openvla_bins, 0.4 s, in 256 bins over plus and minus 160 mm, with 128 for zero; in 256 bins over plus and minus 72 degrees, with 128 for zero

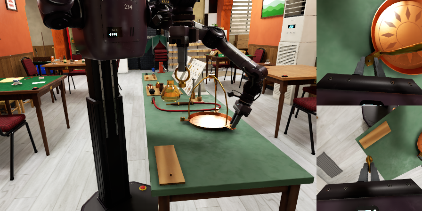R 76 -119 681, 2 95 31, 41 -29 86, 6. L 389 98 1131, -34 89 31, 8 -30 95, 23. Base. Camera 492, -3 -95 -31

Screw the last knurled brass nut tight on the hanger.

128 128 128 128 128 128 0 127 128 127 130 211 155 1 128 128 128
